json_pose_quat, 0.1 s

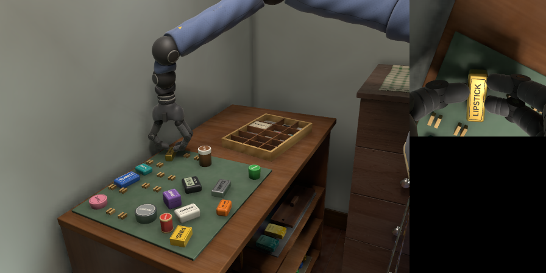R 899 -149 32, 0 0 -100, -98 -21 0, 18, tips 0 -21 159, 15 20 160, -15 19 161. Camera 321 902 597, 36 -84 -40, -93 -36 -7
{"arm": {"position": [0.899, -0.149, 0.032], "rotation": [0.001, -0.777, 0.630, 0.000], "gripper": 0.018, "thumb": [0.000, -0.021, 0.159], "index": [0.015, 0.020, 0.160], "middle": [-0.015, 0.019, 0.161]}}

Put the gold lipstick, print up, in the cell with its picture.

{"arm": {"gripper": 0.017, "thumb": [0.000, -0.020, 0.157], "index": [0.015, 0.018, 0.159], "middle": [-0.015, 0.017, 0.159]}}
